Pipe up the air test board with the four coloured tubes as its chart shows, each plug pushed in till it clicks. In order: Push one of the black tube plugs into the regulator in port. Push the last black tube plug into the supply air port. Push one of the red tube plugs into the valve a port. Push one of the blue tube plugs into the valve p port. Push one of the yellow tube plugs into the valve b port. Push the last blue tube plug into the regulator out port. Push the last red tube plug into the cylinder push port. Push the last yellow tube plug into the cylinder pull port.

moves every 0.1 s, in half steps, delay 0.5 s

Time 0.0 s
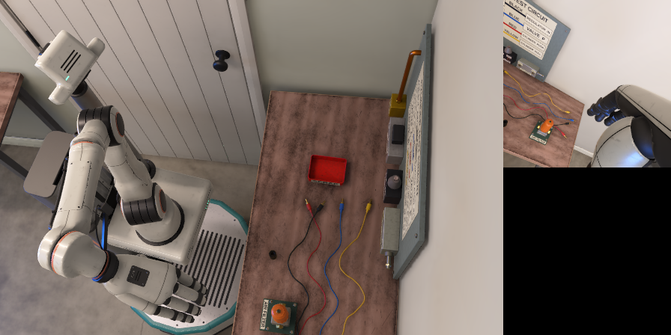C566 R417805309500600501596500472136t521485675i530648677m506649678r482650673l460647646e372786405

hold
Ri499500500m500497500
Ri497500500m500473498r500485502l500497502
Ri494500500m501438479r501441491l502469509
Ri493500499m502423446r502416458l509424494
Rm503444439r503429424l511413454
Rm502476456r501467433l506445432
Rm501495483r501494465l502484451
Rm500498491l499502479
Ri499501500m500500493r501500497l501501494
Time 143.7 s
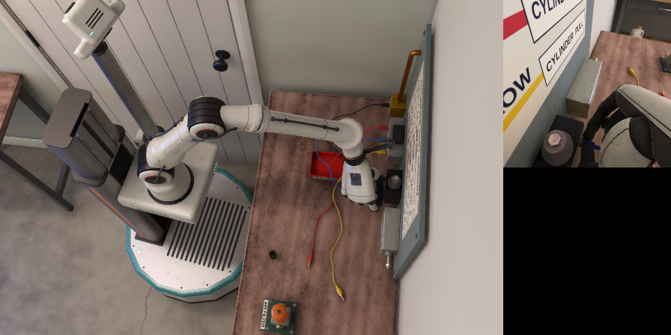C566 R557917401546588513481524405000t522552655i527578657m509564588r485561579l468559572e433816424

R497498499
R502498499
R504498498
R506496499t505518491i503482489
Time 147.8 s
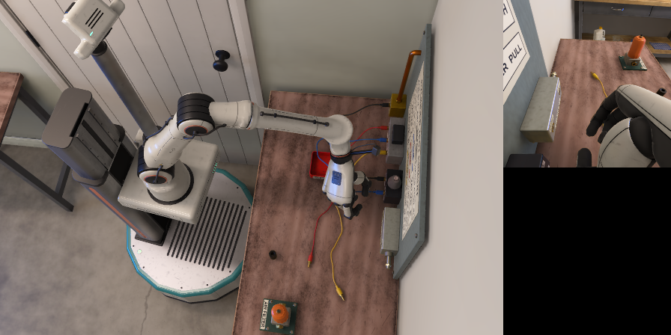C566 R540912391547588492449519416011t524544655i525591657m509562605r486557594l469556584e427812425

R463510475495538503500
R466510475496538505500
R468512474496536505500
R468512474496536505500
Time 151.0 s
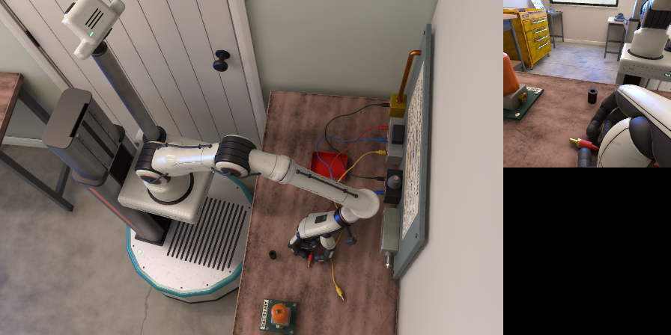C566 R498936353487585450403499525011t524544655i525591657m509562605r486557594l470556585e450838405

Rt500504500i501495500
Rt500503500i501495500
Rt500502500i500495500
Rt500502500i500495500
Rt500503500i500495500
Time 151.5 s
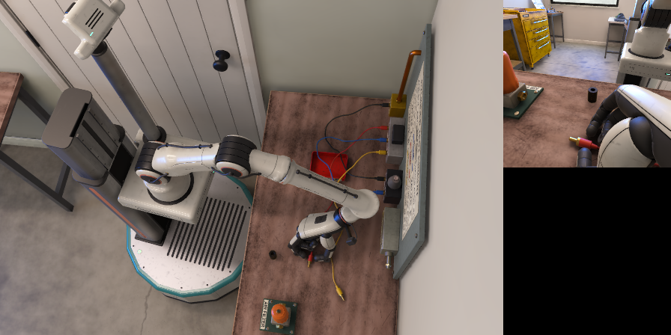C566 R498936353487585450403499525008t524545655i525588657m509562605r486557594l470556585e450838405

Rt500504500i501495500
Rt500504500i500498500
Rt501506497i501494496m500500499r500500498l500500499
Rt502513493i503487492m500500495r500500496l501500496
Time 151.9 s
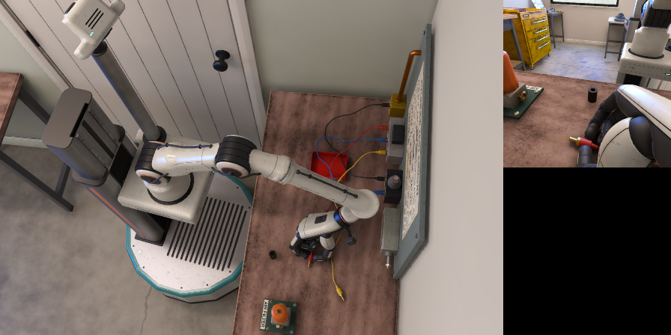C566 R498936353487585450403499525002t524549655i525582657m509562605r486557594l470556585e450838405

Rt503518489i504481488r500500496
R499496498i503482489m500500495r500500496l501501496
R500482500t502517491i502483490m500500496r500500496l501501496
R499466503500496500500t501513494i500487493m500500496r500500496
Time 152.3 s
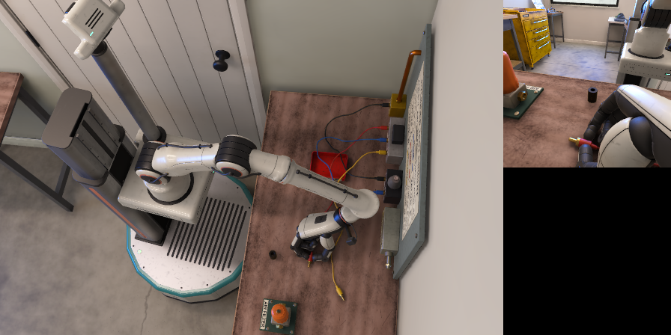C566 R498936353487585450403499525000t524551655i526580657m509562605r486557594l470556584e450838405

R501462506502488499500t501509496i496491495m500500496r500501496l500501497
R506470511502480499500t503508496m500500496r500501496l500501497
R512474514500472500500t504509496i502490495m500500496r500501496l500501497
R516476521501466502500t503511495i502488494m500500496r500501496l500501497
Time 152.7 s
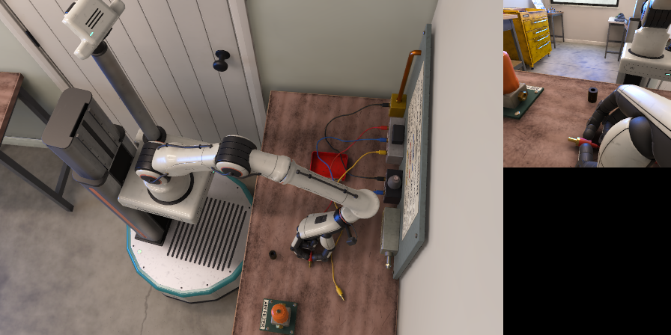C566 R498934353487585450403499524000t525552654i532579657m509562599r486557588l470557579e450838405

R520480523503466501500t503513494i503486493m500501496l500501497
R520482523502466499500t503515492i503485491r499502498l500501498
R520484523502466499500t504517491i504483490m500502498
R521486525503466501500t504519490i503481488r499502499
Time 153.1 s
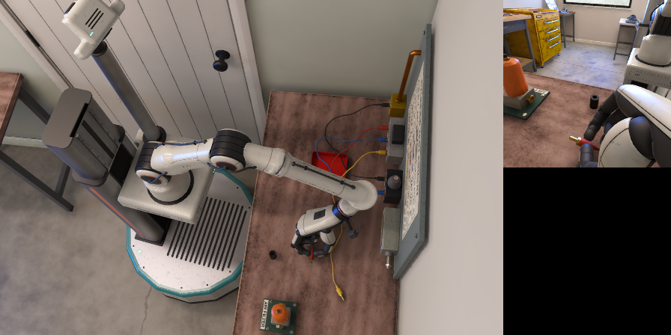C566 R501928355495586449400500510000t524552654i526579657m509562593r486557583l470558575e446831409

R522488522503466501500r500502499
R522488522503466501500i504482489
R522486522503464501500
R522488524503464501500
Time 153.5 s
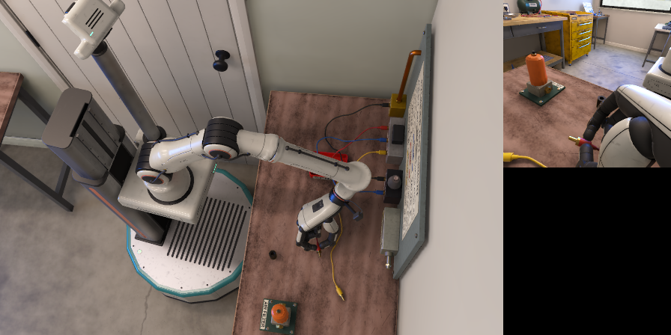C566 R506924360508587451401500483000t524552654i526579657m509563589r486559580l469559572e441825415

R522488522503466501500
R523488521503466501500t504517491i504483490
R523488521503466501500t504518490i504483489
R522488522500464500500t504519490i504482489
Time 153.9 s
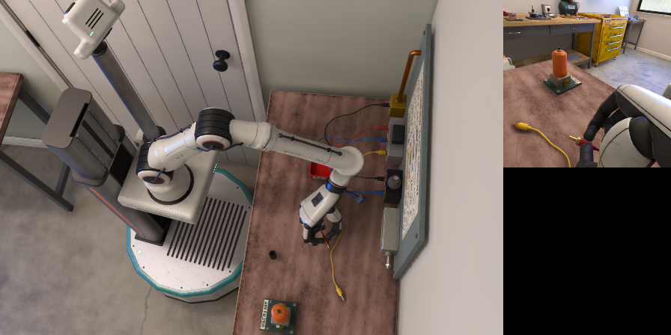C566 R512922366520588457410499457000t524552654i526578657m509564589r486561580l469559572e436820419

R522488522500464500500
R523488521503466501500
R525490520504466503500
R525490520501466502500t504517491i504483490
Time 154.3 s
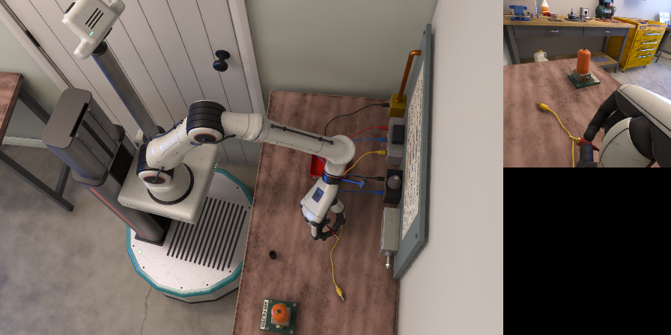C566 R519920372530589467426499432000t524552654i526578657m509564589r486561580l469559572e431815422

R525488520501464502500t504518490
R525490520501464502500t504519490i504482489
R523492517501468502500
R524492514503470501500
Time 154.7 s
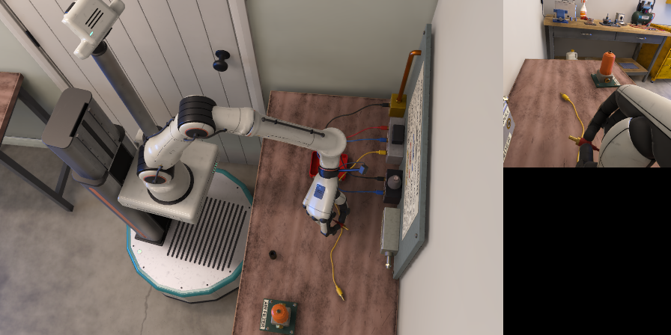C566 R525918377535590475444499417000t524552654i526578657m509564589r486561580l469559572e426812423

R523494508503472501500
R520498503500476500500
R521500500500484500500
R520502498500492500500t504518491i504483490
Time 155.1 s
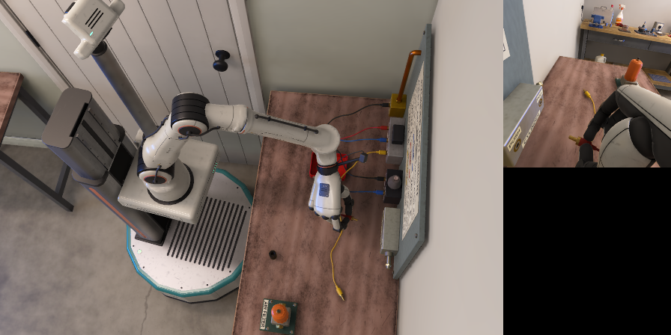C566 R532916383539591487471499404000t524552654i526578657m509564589r486561580l469559572e422809424

R512500498t503516492i503485491r499501499
Rt503511495i502489494m500501499r499501498l500501499
Rt503508496i502492496
Rm500500499r500501499
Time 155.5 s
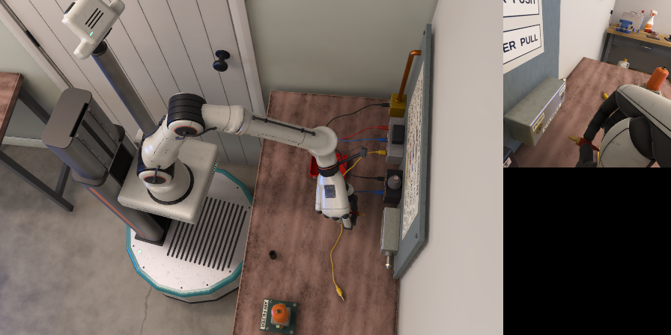C566 R536917384539592494486499401000t524552654i526578657m509564589r486561580l469559572e421809423

Rm500499500
hold
hold
hold
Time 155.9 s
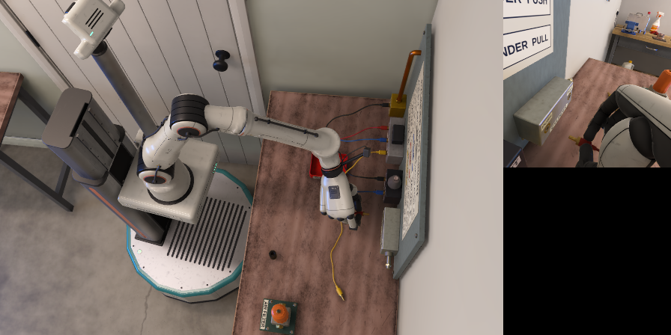C566 R538917384539592494487499401000t524551655i526578657m509565588r485561578l468560571e422809423

R514498497501498502500
R531498494501498506500
R536498491502500508500
R533496493502500508500t502511495i501490494m500500501r500500501l501499501
R522496495t503513494i502488493
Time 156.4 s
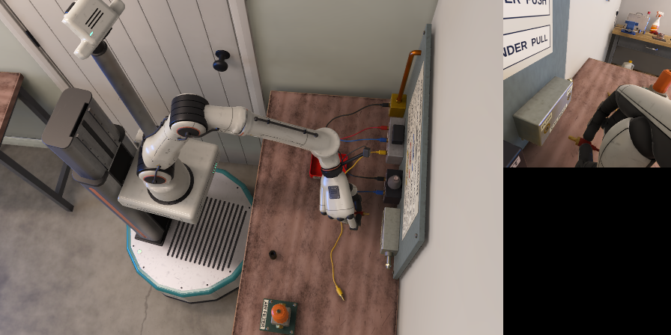C566 R538917384539592494487499401000t525551655i527578657m509564588r486562578l468560571e422809423

R514496497t503515493i503486492
R511498499t503514493i503487492r500500499
R510496497t502509496i501491495m500500499l500501499
R508498498i499491495
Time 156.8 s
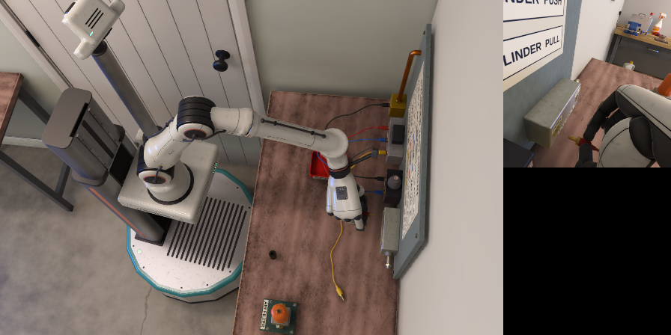C566 R545917383535594495487500401000t525551655i527578657m509564588r486562578l468560571e429814422

R505498497l501500500
Rt503511495i501490494
R502498499t503513493i503488493m500500501
Rt502509496i501492496
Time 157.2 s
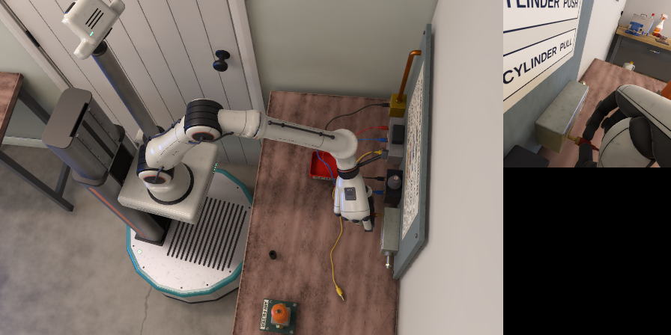C566 R548917382534594496487500401000t525552655i528578657m509564589r486561579l469559572e432816422

hold
Rt502512494i501489494
R504498498t502509496i502492496
R511498499
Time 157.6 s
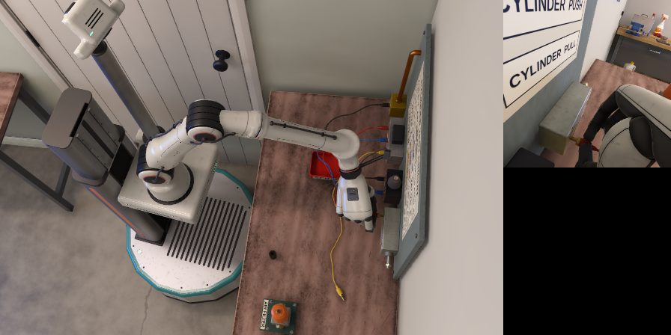C566 R550917382534594496487500401000t525551655i526578657m509564588r486561579l469560572e433816422

R515496498t502511495i502490495
R517496498t503513494i502488493
R517496498t503515493i502486492r499500500
R518496499t504517492i503484491
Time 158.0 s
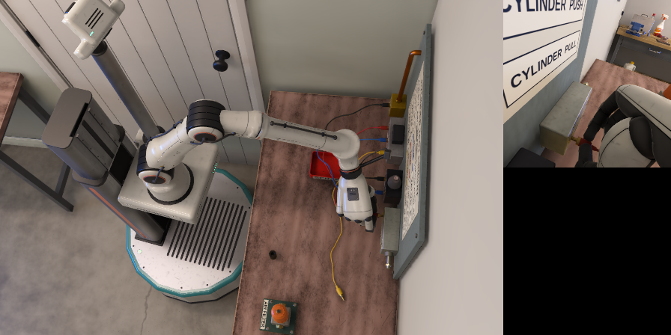C566 R550917382534594496487500401000t525551655i526578657m509564589r486561579l469560572e433816422

R518496499t505518490i503483489
R515496498t505519490i504482489
Ri503481488
R512494500t503519490
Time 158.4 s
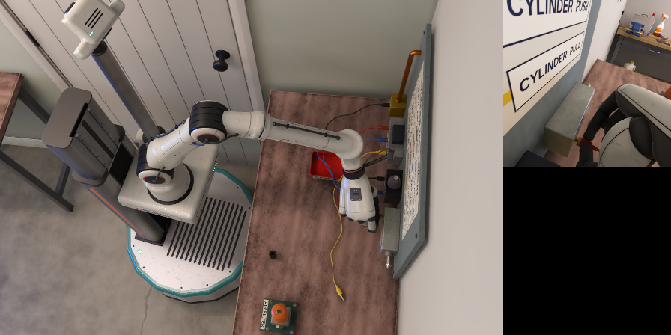C566 R552917381534594495487500401000t523552655i526578657m509564589r486561579l469560572e435818421

R500498500
R493498499
R488498500
R488498500t504517491i504482489
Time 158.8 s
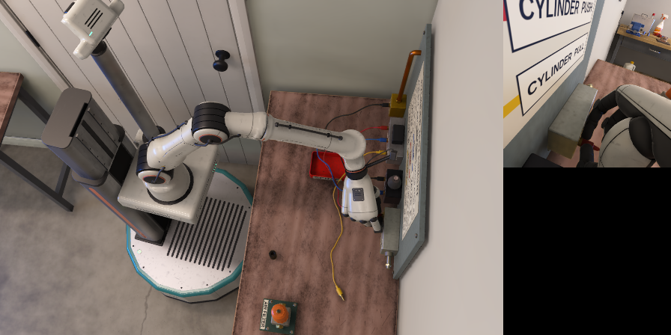C566 R554917381534594495486500401000t522552654i528579658m509564589r485561579l469560572e436819421

Rt503518491
Rt502519490i504481488
R491498500
hold
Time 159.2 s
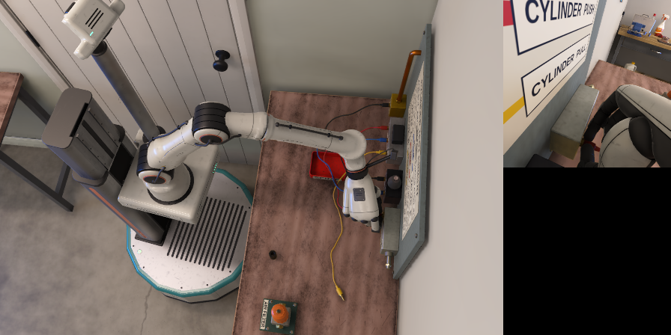C566 R554917381534594495487500401000t523552654i526579657m509564589r485561579l469560572e436819421

R491498500
hold
hold
R497498499
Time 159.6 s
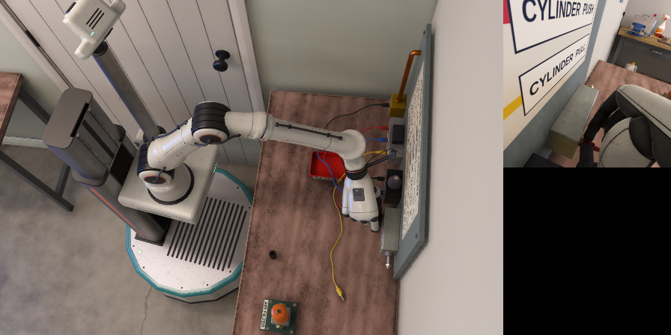C566 R554917381534594495487500401000t524552655i527578657m509564589r485561579l469560572e435818421

R504498498
R506498499
R508498498
R506498499
R502498499
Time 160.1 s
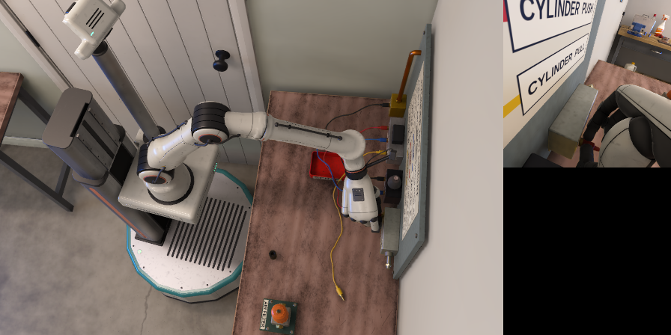C566 R554917381534594495487500401000t523552655i527578657m509564589r485561579l469560572e435819421

hold
hold
R506498499
R511496499t502518490
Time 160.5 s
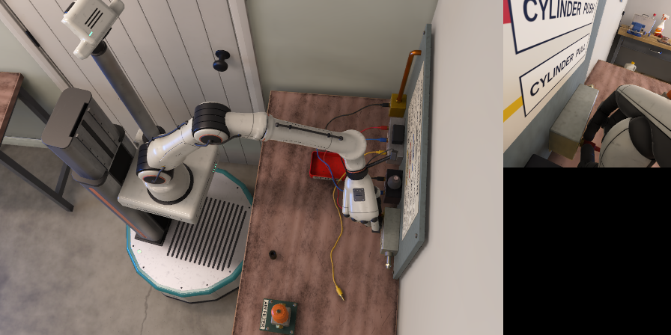C566 R554917381534594495487500401000t522552654i527578657m509564589r485561579l469560572e436819421

R515496498
R515496498
R515496498t506519491
R513496499
R508498498
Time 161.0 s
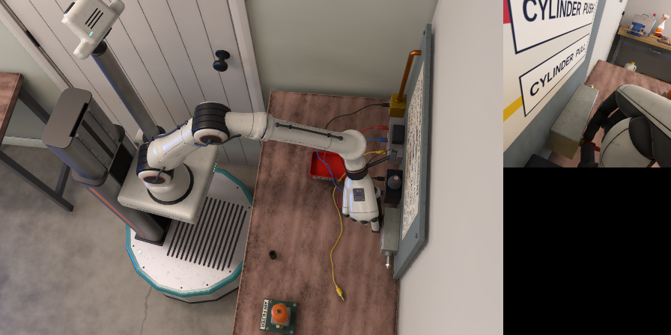C566 R554917381534594495487500401000t522552654i527579657m509564589r485561579l469560572e436819421

R504498498
R502498499
hold
hold
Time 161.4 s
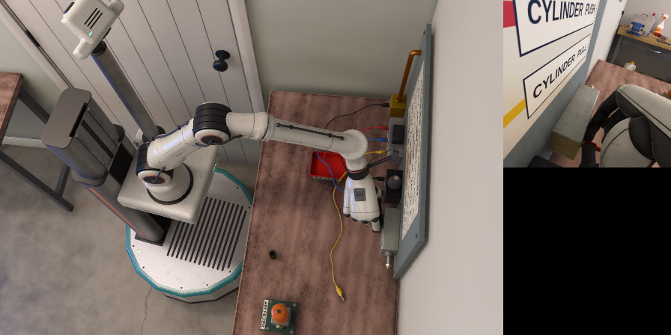C566 R555917381534594495486500401000t520552654i526579657m509564589r485561579l469560572e437820421

R500498500t503510496i501490495
R497496499t500501500i500499500l500500501
R490482499t500499500i500501500l500500501
R482468496t500498500i501502500l501500500
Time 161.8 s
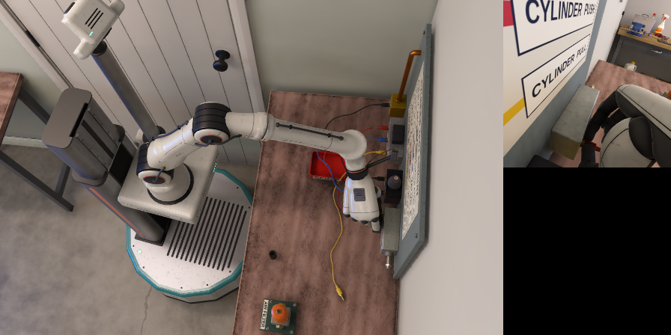C566 R555917381534594495487500401000t521552654i527578657m509564589r485561579l469560572e436819421

R466456484501506497500t500498499i500502499l501500500
R454458471501514497500t500496500i499507500m500499503r500499502l501499502
R448468456500524496500t502492500i498510499m500499508r501496505l501497504
R444480444500532496500t503494500m500499508r501497510l501497508
R445494441498536496500t503497500m499500509r500500507l501499505
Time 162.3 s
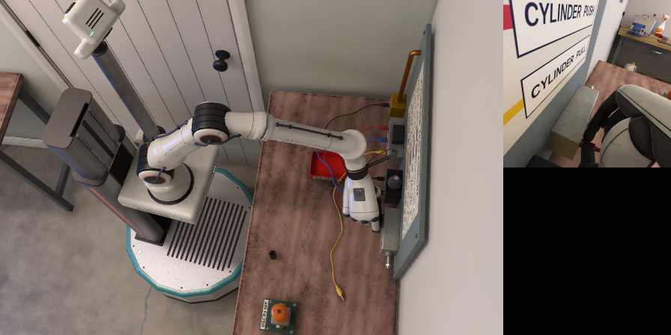C566 R554915381534594495487500401000t521550655i526579658m509564589r485561579l468559572e434817421

R445502441497538495500i500501500m499500508r500499504l501500503
R447510442497538495500m500499507r500500503l501500502
R450514443495538496500m500500503l500500502
R453522444495538496500m500500502r500500503l500500502
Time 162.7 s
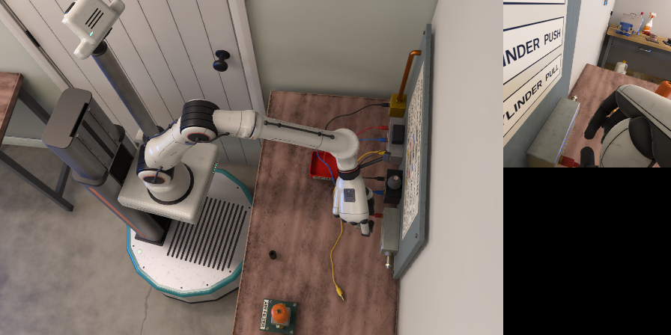C566 R544907373537593491474501403009t522545654i525588657m509563594r486559583l469557575e427812419

R455526447495536496500r500500503l500500502
R455530447494536497500l501500502
R458534448494538497500r500499502l501500502
R461542451496536497500l501499502
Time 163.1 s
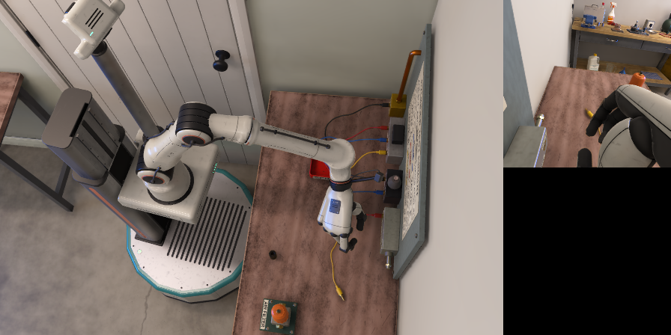C566 R533907360536591479448501414011t524543654i525590656m509562604r486558590l470556580e427813417

R466544455496534497500
R474542462495530498500
R485538469495524498500
R494534476497516499500
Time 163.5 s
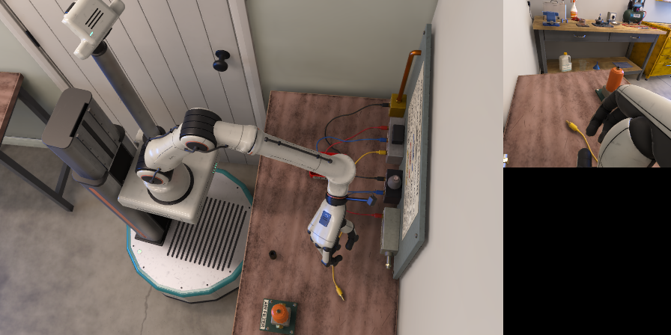C566 R523913348532588466427500432011t524543654i525590656m509562605r486558593l469556583e432816413

R499528482497508499500
R500514491
R499502498500500500500
hold
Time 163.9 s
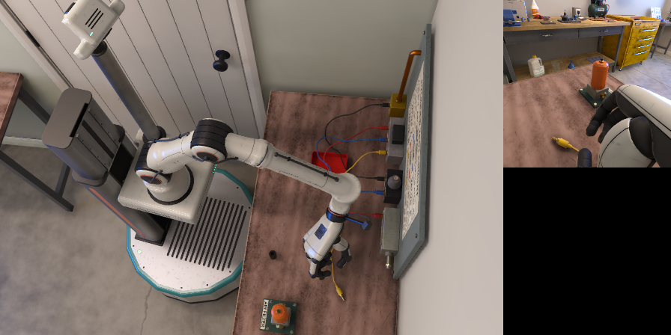C566 R516924337524586455412500453011t524543654i525590656m509562605r486557594l470555584e439823408

hold
R506506485
R513514470
R515524462
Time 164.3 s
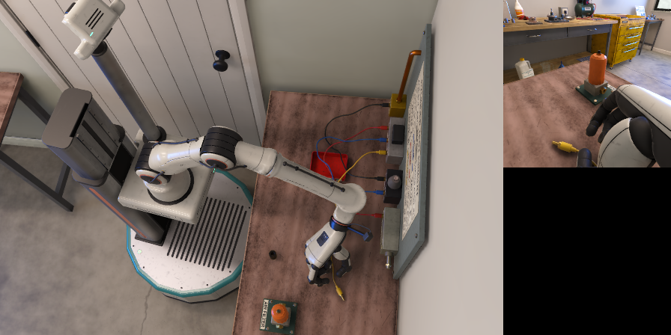C566 R516928334522586454410500457011t524543654i525590656m509562605r486557594l470555584e441827406

R514528463
R509528475500500500500
R503522489
R499512498
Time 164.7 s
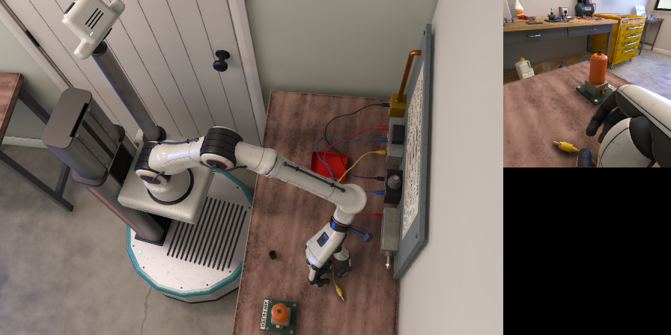C566 R517929332522586454410500457011t524543654i525590656m509562605r486557594l470555584e443829405

hold
hold
hold
R498498501t500502500i500497500
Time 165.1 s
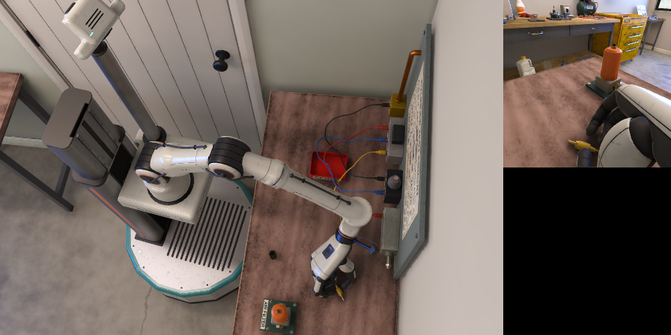C566 R520935326521586454410499457011t524543654i525590656m509562605r486557594l470555584e447835401

Rt500505500i500495500
Ri500495500
Ri500495500
Rt500502500i501495500
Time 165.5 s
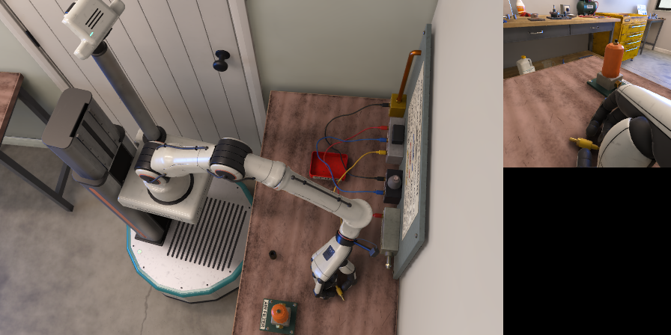C566 R520936326522586454410499457011t524543654i525590657m509562605r486557594l470555584e447835401

Rt500502500i501495500
Rt500503500i501495500
Rt500503500i500495500
Rt500499500i500499499
Rt501506497i501493496m500500498r500501498l500500498
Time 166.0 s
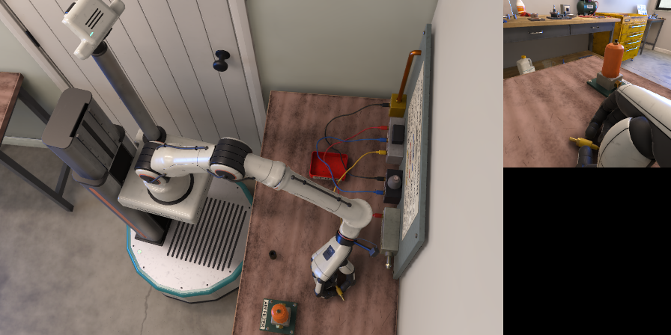C566 R520936326522586454410499457004t524548654i525585657m509562605r486557594l470555584e447835401

Rt502514493i503486492m500500495r500500496l501500496
Rt503519490i504482489r500500496
R498496501i503484490m500500495r500500496l501501496
R498480501500498500500t503519491i504482490m500500496r500500496l501501496
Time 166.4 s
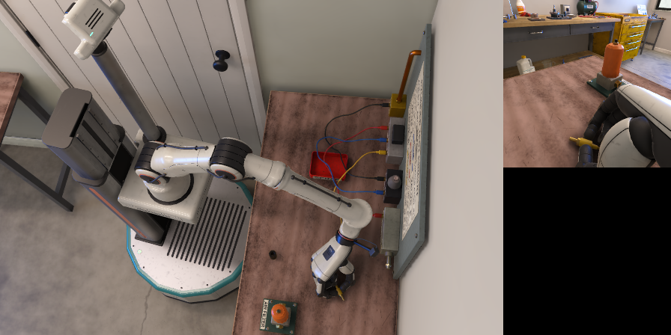C566 R520936326522586454410500457000t524550655i526581658m509562605r486557594l470555584e447835401

R499466503500496500500m500500496r500500496
R499460510502488499500m500500496r500501496l500501497
R500462516503480501500m500500496r499501496l500501497
R503464526504474503500m500500496r499501496l500501497
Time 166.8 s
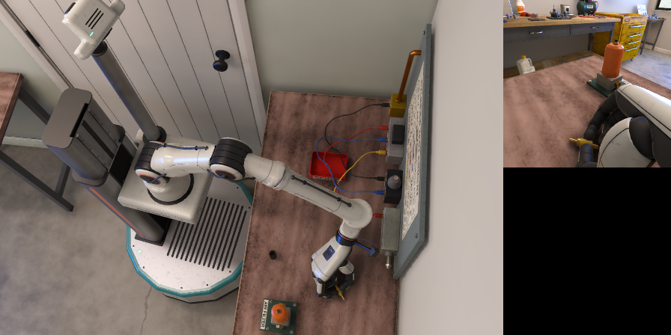C566 R520936326522586454410499457000t524551654i526579656m509562600r486557590l470556580e447835401

R506470536504470503500m500500496r499501496l500501497
R507474542502466504500
R508478544502466504500m500501497r500502498l500501498
R508480544504466503500
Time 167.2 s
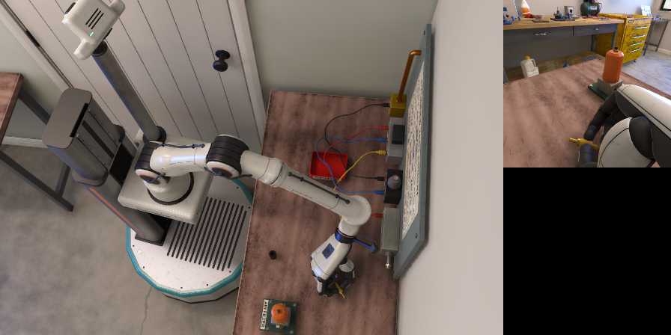C566 R520930327525586456413500451000t524551654i526578657m509562595r487557585l470557576e442828404

R509480545504466503500
R508482544504466503500m500501500r499502499l500501500
R508482544504466503500
R511482544502466504500
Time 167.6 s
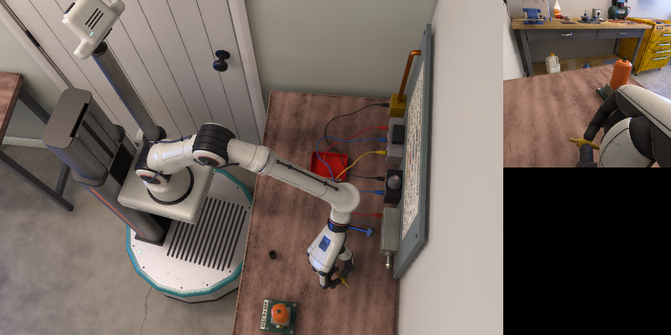C566 R522924336532588465427499431000t524551654i526578657m509562591r486558581l469558573e434819409

R513482543502466504500
R513484541502466504500
R513486536502470504500
R517492527504474503500
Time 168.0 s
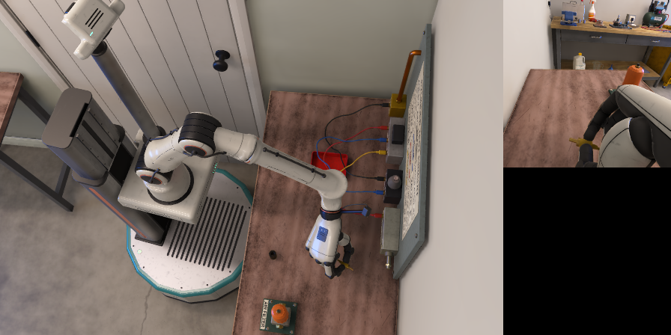C566 R525920346538590477448500415000t524551654i526578657m509564589r486560580l469559572e426812413

R521496518503478501500
R520500507501484502500
R519502501500492500500
R512502498
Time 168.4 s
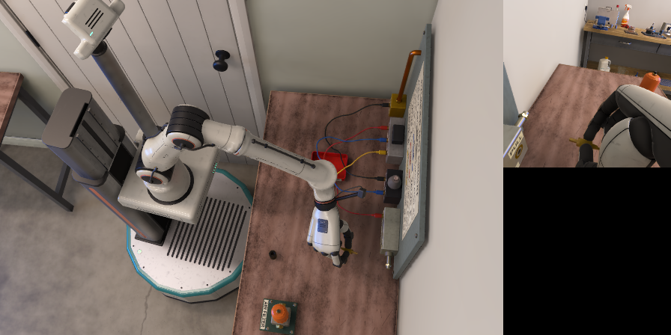C566 R528917356539591488471499404000t524551654i526578657m509564589r485561580l469560572e420808415

hold
hold
R498496501500498500500
hold
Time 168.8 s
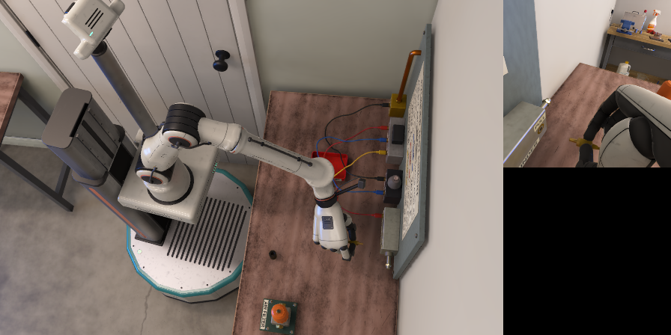C566 R534917360539592494486500401000t524551654i526578657m509564589r485561580l469560572e421809415

R497498499
hold
hold
R515498498500504496500
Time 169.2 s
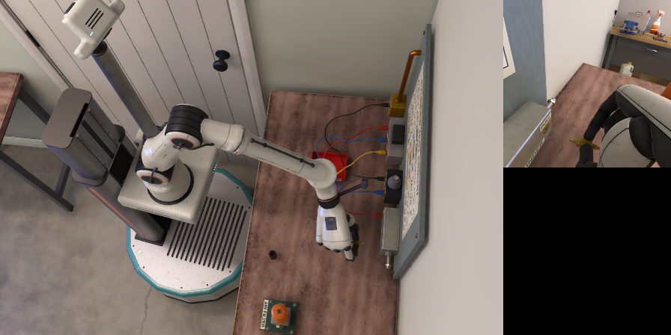C566 R534917360539592494486500401000t524551654i526578657m509564589r485561580l469560572e421809415

R532496496501508493500
R537498496499510494500
R532496496499508494500
R523498496500504496500
R516498496
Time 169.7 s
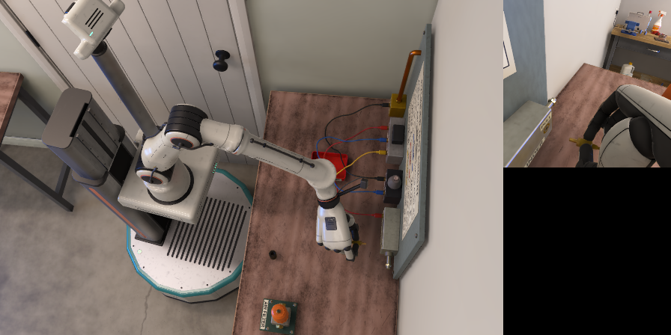C566 R535917360540592495486500401000t524551654i526578657m509564589r485561580l469560572e422809415

R510498497499500498500
R508496498
R508496498
R506498499
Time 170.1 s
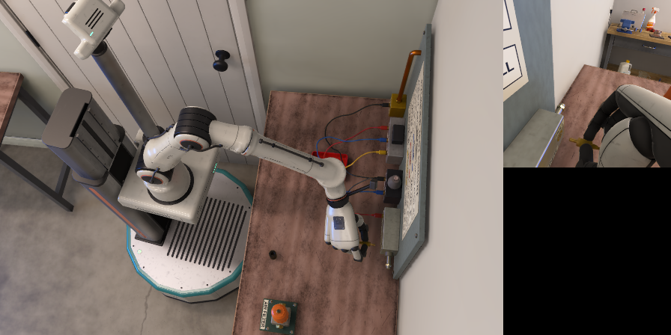C566 R543917359543590492480501402000t524551654i526578657m509564589r485561580l469560572e427813414

hold
hold
hold
hold
